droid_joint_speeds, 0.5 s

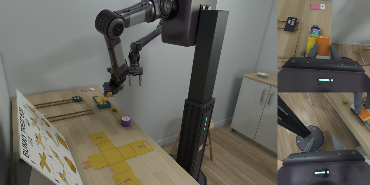R joints 72 7 -117 71 -45 31 -162, 337 85 905, -51 42 -75, 63 78 1, 59. L joints -8 79 -63 113 22 -18 -119, 344 310 885, 64 -18 -74, -27 -96 0, 44. Torso joints 894. Base. Camera -582 1044 1379, 63 -68 -38, -72 -69 5

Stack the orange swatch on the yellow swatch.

[0.00, 0.00, 0.00, 0.00, 0.00, 0.00, 0.00, 0.47, 0.04, 0.10, 0.04, -0.14, -0.10, 0.21, 0.14, 0.71, 0.000, 0.000, 0.000, 0.000]
